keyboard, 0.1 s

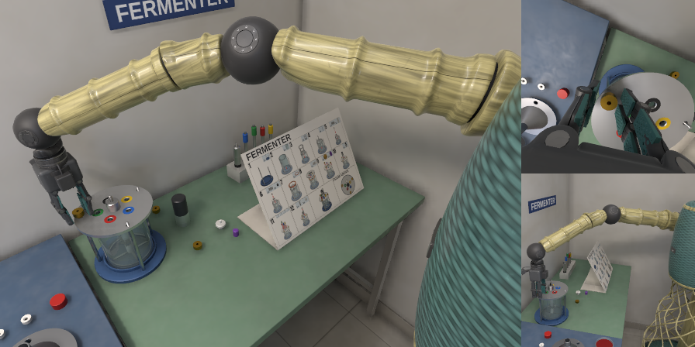R -474 577 643, 0 100 0, 71 -1 70, 38. Base. Camera 784, -1 59 80, 100 2 0

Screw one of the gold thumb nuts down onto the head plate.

> q11
